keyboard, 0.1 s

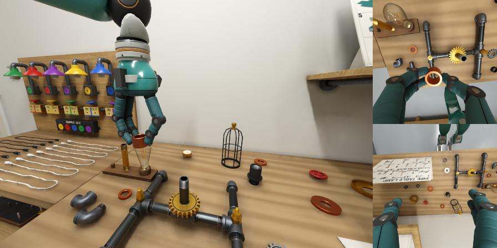R 293 -168 196, 0 100 0, -97 0 25, 126, tips 0 -75 146, 12 74 147, -12 74 147. L -96 101 281, 0 100 0, 91 0 -41, 22, tips 0 20 145, 12 -19 146, -12 -20 147. Base. Head 14 15. Camera 312, 0 25 97, 100 0 0

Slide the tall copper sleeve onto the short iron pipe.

L> d20 f3 s9 q5 x15
